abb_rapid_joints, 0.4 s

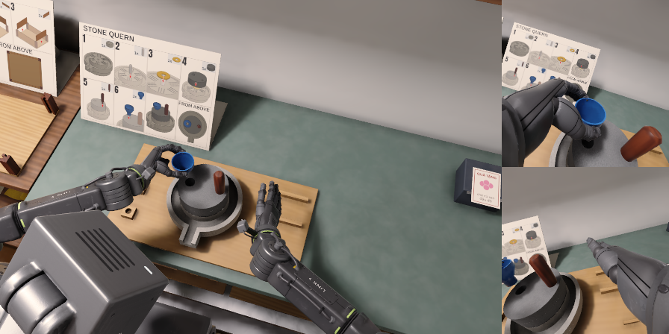R joints 29 49 -64 120 -6 -48 130, 491 -82 177, 34 72 -60, 90 -43 0, 25, tips 47 87 63, 23 120 81, 4 129 86, -15 122 82, -34 103 72. L joints 30 46 -57 113 1 -43 125, 549 104 200, 40 -73 -56, -88 -48 0, 49, tips 12 -8 105, 20 -70 106, 5 -70 105, -8 -35 47, -18 -35 43. Torso joints 855. Base. Camera -14 -215 1219, 50 13 -85, 28 -96 2
T_ROB_R: MoveAbsJ [28.8,48.7,-64.2,120.2,-6.1,-47.8,129.5], vmax, fine, tool0;
T_ROB_R: g_MoveTo 24.9;
T_ROB_R: Set_thumb [46.6,87.1,62.6];
T_ROB_R: Set_index [22.5,120.5,81.2];
T_ROB_R: Set_middle [3.5,128.7,85.9];
T_ROB_R: Set_ring [-14.8,121.7,81.7];
T_ROB_R: Set_little [-33.9,102.8,72.0];
T_ROB_L: MoveAbsJ [30.4,46.4,-56.5,113.0,1.1,-43.4,125.0], vmax, fine, tool0;
T_ROB_L: g_MoveTo 49.4;
T_ROB_L: Set_thumb [11.9,-8.2,104.5];
T_ROB_L: Set_index [20.0,-70.5,105.7];
T_ROB_L: Set_middle [5.2,-70.0,105.1];
T_ROB_L: Set_ring [-8.5,-35.4,46.9];
T_ROB_L: Set_little [-18.3,-35.1,42.9];
Set_torso [854.5];
Set_base [0.0,0.0,0.0];

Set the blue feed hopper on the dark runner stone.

T_ROB_R: g_MoveTo 24.4;
T_ROB_R: Set_thumb [46.7,87.0,62.6];
T_ROB_R: Set_ring [-14.5,120.9,82.3];
T_ROB_R: Set_little [-33.9,102.8,71.9];
T_ROB_L: MoveAbsJ [30.3,45.9,-58.4,112.5,0.7,-40.3,124.4], vmax, fine, tool0;
T_ROB_L: g_MoveTo 34.5;
T_ROB_L: Set_thumb [13.4,-21.0,103.4];
T_ROB_L: Set_index [19.7,-65.8,105.6];
T_ROB_L: Set_middle [5.4,-63.7,104.1];
T_ROB_L: Set_ring [-8.8,-34.7,47.4];
T_ROB_L: Set_little [-17.9,-35.2,42.8];
